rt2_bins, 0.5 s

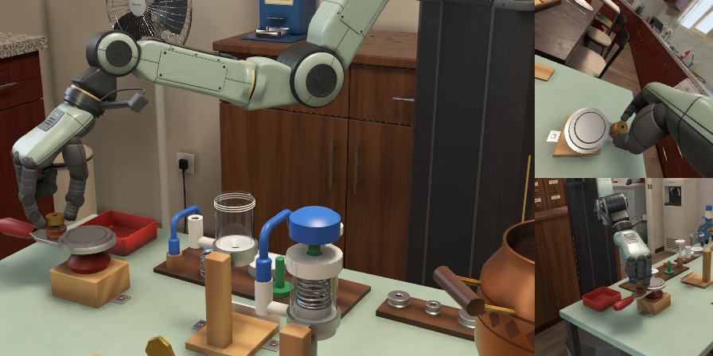R 733 -188 119, 0 0 -100, 99 -11 0, 16, tips 19 33 149, 21 82 150, 8 53 82, -14 50 73. Camera 1268 853 563, -65 -69 -33, -73 69 0

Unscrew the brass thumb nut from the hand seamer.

0 128 128 128 128 128 128 255 125 143 124 131 112 124 128 128 129 128 128 128
